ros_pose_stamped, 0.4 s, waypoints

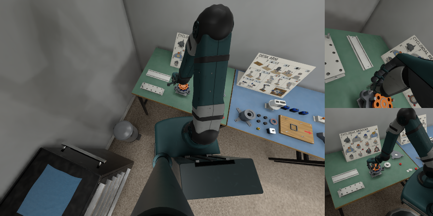R 501 39 177, 0 1 -100, 100 4 0, 0, tips 15 39 124, 24 54 126, 7 54 125. Base. Camera -4 169 926, 36 -2 -93, -7 -100 0
pose: {position: {x: 0.5013, y: 0.0390, z: 0.1775}, orientation: {x: -0.691, y: -0.723, z: -0.003, w: 0.002}}
gripper: {position: 0.0005}
thumb: {thumb_x: 0.0153, thumb_y: 0.0388, thumb_z: 0.1241}
index: {index_x: 0.0237, index_y: 0.0543, index_z: 0.1258}
middle: {middle_x: 0.0066, middle_y: 0.0542, middle_z: 0.1251}
base: {forward: 0.0000, left: 0.0000, turn_left: 0.000}

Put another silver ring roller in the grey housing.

pose: {position: {x: 0.4783, y: -0.0718, z: 0.1669}, orientation: {x: -0.776, y: -0.630, z: -0.001, w: -0.003}}
gripper: {position: 0.0000}
thumb: {thumb_x: 0.0161, thumb_y: 0.0455, thumb_z: 0.1221}
index: {index_x: 0.0227, index_y: 0.0508, index_z: 0.1245}
middle: {middle_x: 0.0056, middle_y: 0.0506, middle_z: 0.1242}
base: {forward: -0.0001, left: 0.0000, turn_left: 0.000}
